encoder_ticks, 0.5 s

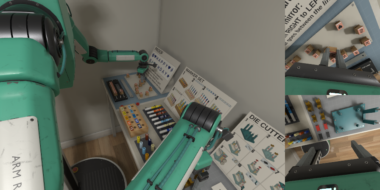R joints -4 60 -5 123 60 -98 31, 405 -424 267, 0 0 -100, 0 -100 0, 110. L joints 20 33 -20 76 36 -87 -36, 575 415 75, 0 0 -100, -70 -71 0, 19. Torso joints 880. Base. Camera 187 -626 740, 28 76 -59, 94 -34 1
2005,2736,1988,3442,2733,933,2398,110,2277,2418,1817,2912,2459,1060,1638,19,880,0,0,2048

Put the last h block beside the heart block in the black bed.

2005,2735,1985,3440,2731,934,2397,110,2104,2338,2030,3076,2336,975,2236,0,881,0,0,2048
